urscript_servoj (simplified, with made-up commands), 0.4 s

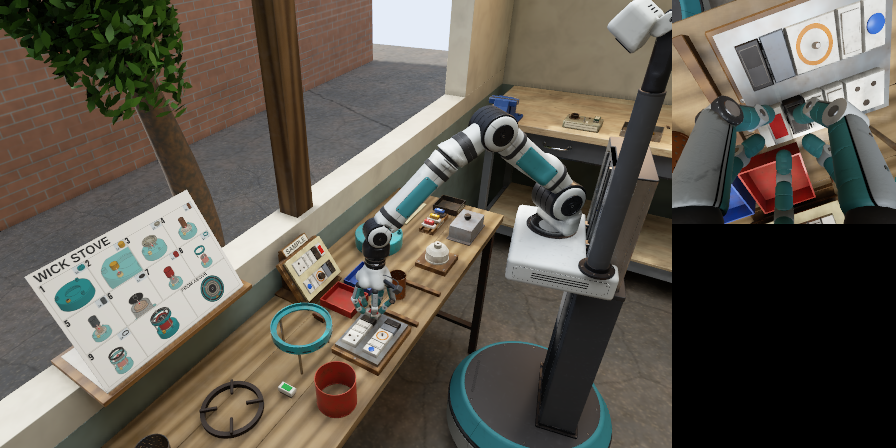R joints -38 39 95 8 40 25, 514 387 77, 2 13 -99, 99 11 4, 42, tips 0 -28 147, 27 -9 147, 16 23 147, -18 24 147, -28 -9 147. Torso joints 664. Base. Camera 156 1370 1056, 36 -76 -54, -92 -39 -5
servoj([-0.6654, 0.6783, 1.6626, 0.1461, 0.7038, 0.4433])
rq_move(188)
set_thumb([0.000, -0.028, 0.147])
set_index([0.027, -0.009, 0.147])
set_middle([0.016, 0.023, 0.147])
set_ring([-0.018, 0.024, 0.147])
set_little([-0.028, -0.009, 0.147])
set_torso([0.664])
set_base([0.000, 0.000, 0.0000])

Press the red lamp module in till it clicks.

servoj([-0.6950, 0.7149, 1.5867, 0.0165, 0.8335, 0.5684])
rq_move(225)
set_thumb([0.000, -0.017, 0.147])
set_index([0.016, -0.005, 0.147])
set_middle([0.010, 0.014, 0.147])
set_ring([-0.010, 0.014, 0.147])
set_little([-0.017, -0.006, 0.147])
set_base([0.000, 0.000, -0.0001])
